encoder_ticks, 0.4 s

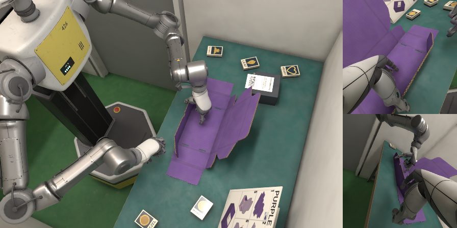R joints 26 61 -50 127 57 -44 -3, 511 -172 68, 10 11 -99, 41 90 14, 41, tips 13 12 130, 16 91 132, 7 47 81, -11 44 71. L joints 40 29 -46 101 52 -85 37, 578 68 39, -44 -1 -90, -80 46 38, 66, tips 10 4 134, 17 -110 134, 7 -47 80, -11 -44 71. Torso joints 759. Base. Camera 874 -486 1188, -29 39 -87, 91 39 -13
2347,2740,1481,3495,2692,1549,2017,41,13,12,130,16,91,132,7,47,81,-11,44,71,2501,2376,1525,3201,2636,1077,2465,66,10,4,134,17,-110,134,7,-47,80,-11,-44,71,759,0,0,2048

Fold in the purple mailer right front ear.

2346,2708,1448,3420,2713,1586,1950,42,13,12,130,16,90,131,7,46,80,-11,44,71,2505,2369,1518,3178,2656,1067,2453,48,11,-1,134,19,-102,136,7,-47,80,-11,-44,71,758,0,0,2048
